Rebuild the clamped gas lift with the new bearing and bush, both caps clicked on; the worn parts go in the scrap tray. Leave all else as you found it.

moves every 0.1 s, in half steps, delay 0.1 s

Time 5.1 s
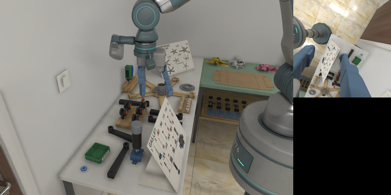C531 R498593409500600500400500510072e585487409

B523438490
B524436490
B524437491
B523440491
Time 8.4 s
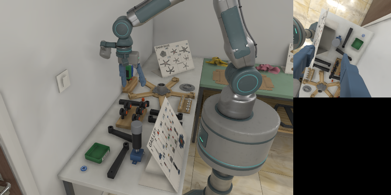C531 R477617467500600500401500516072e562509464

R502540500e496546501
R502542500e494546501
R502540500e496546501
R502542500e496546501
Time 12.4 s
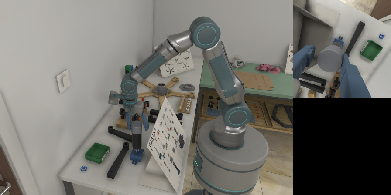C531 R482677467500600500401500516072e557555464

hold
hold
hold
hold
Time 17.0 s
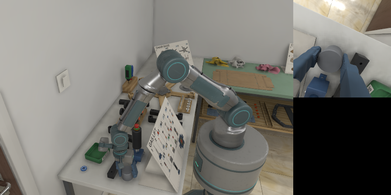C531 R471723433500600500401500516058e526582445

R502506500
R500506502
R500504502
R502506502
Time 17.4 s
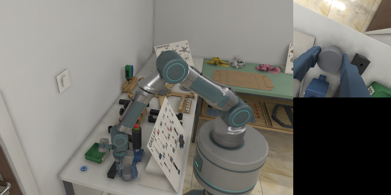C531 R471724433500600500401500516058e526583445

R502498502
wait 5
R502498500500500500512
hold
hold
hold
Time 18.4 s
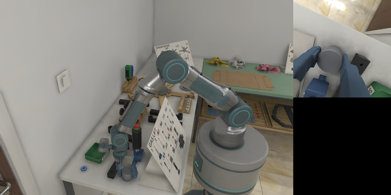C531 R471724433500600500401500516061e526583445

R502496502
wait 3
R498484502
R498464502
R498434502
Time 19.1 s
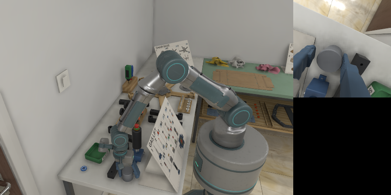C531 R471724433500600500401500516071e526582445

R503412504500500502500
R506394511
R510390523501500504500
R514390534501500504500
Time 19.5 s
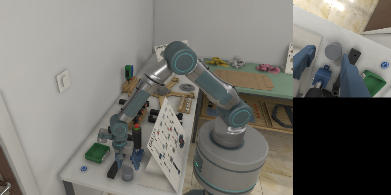C531 R471707434499600500401499516071e535572448

R518394543501500506461
R522398551501500506500
R526400554501500506500
R528404559501500506500
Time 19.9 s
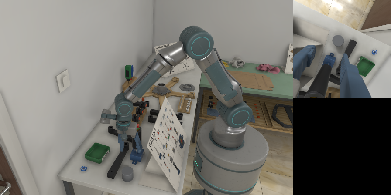C531 R475686442494600500401494516066e550559454

R530408565503500505500
R530418569503500505500
R530432566501500504500
R528456563501500502500
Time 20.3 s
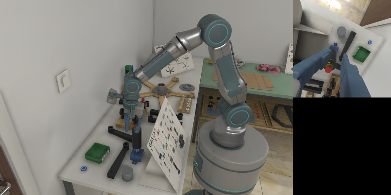C531 R480667455490599502402490516032e566551460

R525482555501500502500
R517518537
R509544516
R506552505
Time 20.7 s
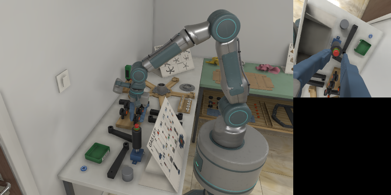C531 R485663466488599501402488516032e573548464

R504542501
R508528500
R506518498
R504508499
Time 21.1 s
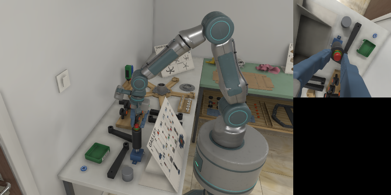C531 R486673466488599501402488516032e568550464

hold
hold
R502498501500500500481
hold
R502498499
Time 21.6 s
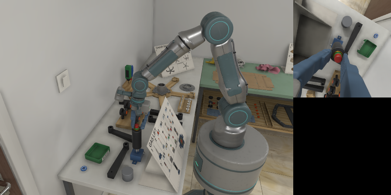C531 R486674466488599502402488516032e567550464

hold
hold
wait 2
R502496499501500502490
hold
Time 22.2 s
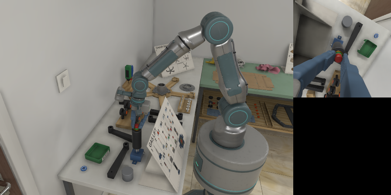C531 R486674466488599502402488516020e567550464

R502496499500500500500
hold
hold
hold
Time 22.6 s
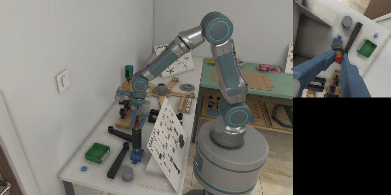C531 R486674466488599502402488516020e567550464

R504492499
R504486499
R504478499
R500468500
R498448501
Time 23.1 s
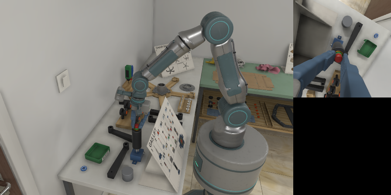C531 R486674466488599502402488516020e568550464

R490436507
R470454524
R459488530
R472502519
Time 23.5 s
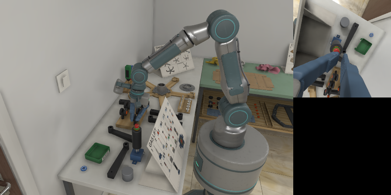C531 R484664468487599502402487516010e571548464

hold
R506496498501500502503
R504498499
hold
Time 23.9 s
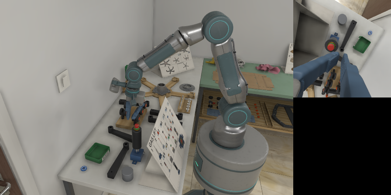C531 R480664470488599502402488516010e568550465

R505500496500500500518
R517502486
R527504479
R529504479
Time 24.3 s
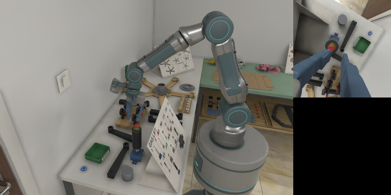C531 R481665469488599502402488516031e569549465

R523504485
R512502492
hold
hold
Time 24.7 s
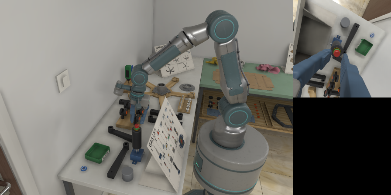C531 R485666466487599502402487516031e572548464

hold
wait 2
R504498499
R503498497
hold
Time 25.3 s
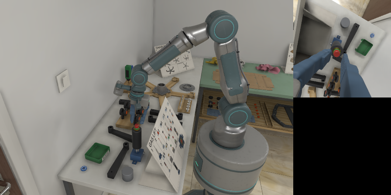C531 R485666466488599502402488516031e571548464

hold
hold
R502510501
R502522501
R502530501
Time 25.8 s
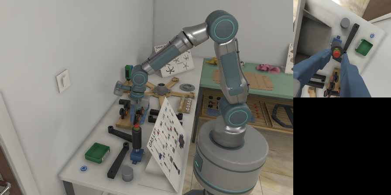C531 R485667466488599502402488516031e571548464

R504528501
R506522500
R506514500
R504506499
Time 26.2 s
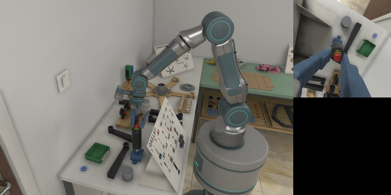C531 R486673466488599502402488516031e568550464

hold
hold
R502498499502502499481
hold
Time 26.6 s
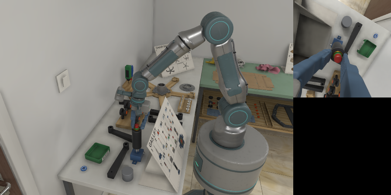C531 R486674466488599502402488516031e567550464

R502498499500500500500
hold
hold
hold
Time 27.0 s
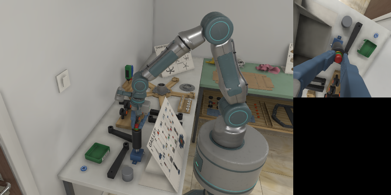C531 R486674466488599502402488516020e567550463

R506494500
R510492499500500500490
R512488498
R512484498
R510482499
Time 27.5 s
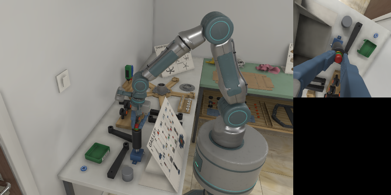C531 R486674466488599502402487516020e568550463

hold
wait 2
R510488499
hold
hold
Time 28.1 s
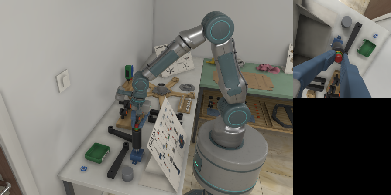C531 R486673466487599502402487516020e569549463

R514486498
R516486499
R516484499
R516484499
hold
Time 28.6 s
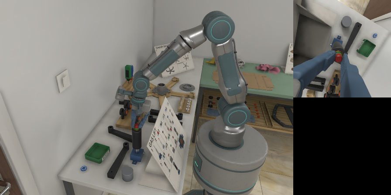C531 R486673466487599502402486516019e570549463

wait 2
R518488498
R522488497
R522486497
hold
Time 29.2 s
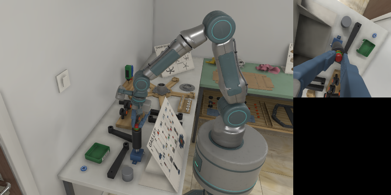C531 R486672466486599502402486516019e571549463

R520492497
hold
hold
hold
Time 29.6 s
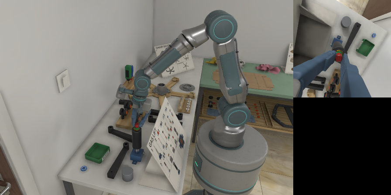C531 R487671466485599502402485516019e572548463

R514498497
R506500498
R502504499
R498504501499500496510
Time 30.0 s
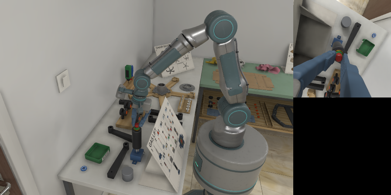C531 R487671466486599502402486516019e571548463

R496504501
R498502501500500500512
hold
R500498500
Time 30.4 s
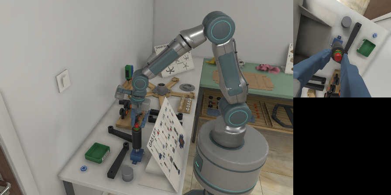C531 R486672466488599502402488516032e569549464

hold
hold
hold
R504500499
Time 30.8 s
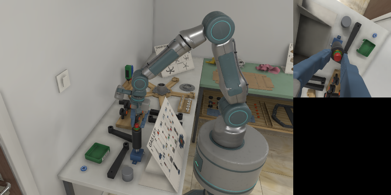C531 R486672466488599502402487516032e569549464

R504504499
R504504499
R502502499
R502500499
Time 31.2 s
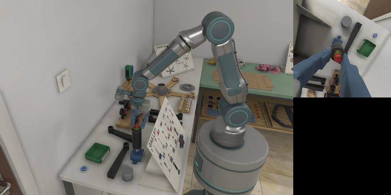C531 R486673466488599502402487516032e568550464

R502500499500500500481
hold
hold
R503496501
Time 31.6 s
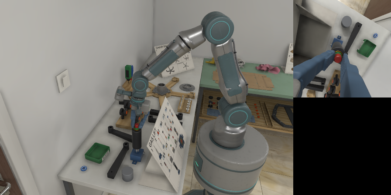C531 R486673466488599502402488516020e568550464

hold
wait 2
R502482499500500500490
R500466500
R494450506
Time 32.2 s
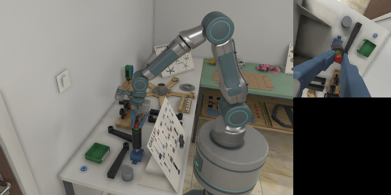C531 R486672466488599502402488516020e569549464

R481448514
R460474532
R437508545
R425542555
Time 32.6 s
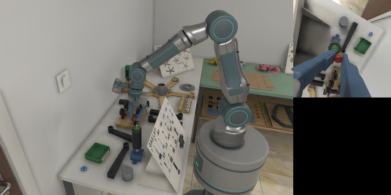C531 R482664469488599502402487516020e570549464

R426560554
R432572551
R436576546
R440584545
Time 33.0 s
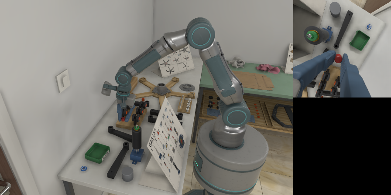C531 R466675480489599502402489516020e552558469

R445590539
R450594536
R457596530
R466600525
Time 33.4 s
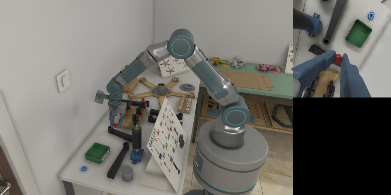C531 R454693488489599502402489516020e536571475

R473602521
R483594513
R492580507
R496564501
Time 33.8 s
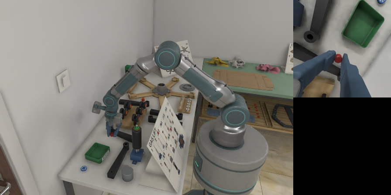C531 R448714493489599502402489516020e524585479

R501552498
R503536497
R501520498
R502508499
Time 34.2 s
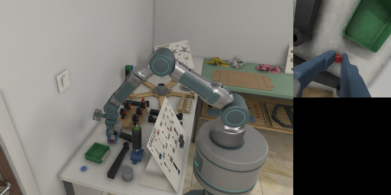C531 R447726493488599502402488516020e519592480

R502500499500500500510
hold
R502498499500500500509
hold
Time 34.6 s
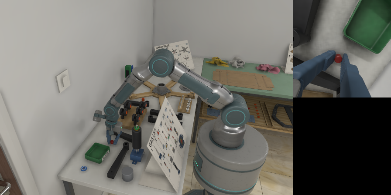C531 R447727493488599502402488516026e519593480

hold
hold
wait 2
R499484498
R497468499
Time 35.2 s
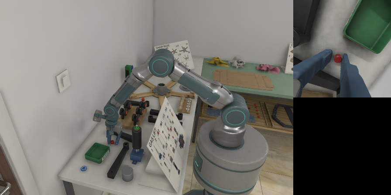C531 R447727493488599502402488516029e519593480

R499440498
R504418499499500498500
R507398496
R510392493501500496537
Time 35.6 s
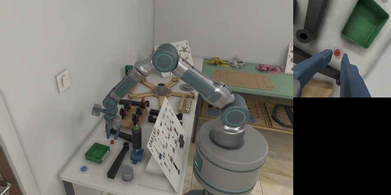C531 R447714493488599502402488516029e523586479

R515390487500500494500
R520390484
R529392479498500494500
R536396473498500494500
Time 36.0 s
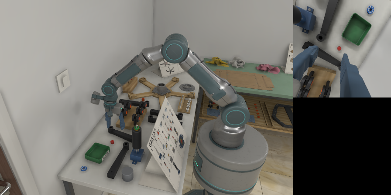C531 R450692491491600502402491516066e532574476

R543402468498500492500
R550408462
R561418454499500494500
R570430447499500494500
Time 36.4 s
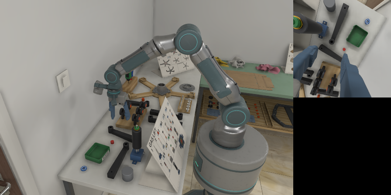C531 R459672484494600501402494516066e544563472

R577448440498500492500
R581468438
R576498442499500494500
R566524451
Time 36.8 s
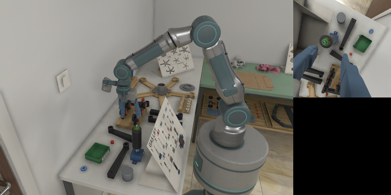C531 R475663472498600500401498516066e558554467

R541554470499500496500
R518572487
R506580497
R504572499
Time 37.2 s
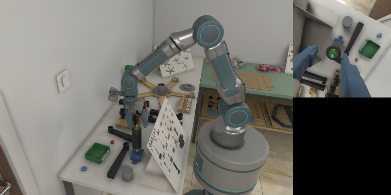C531 R482675467500600500401500517066e559553464

R506556501
R506544499
R506530499
R506518499
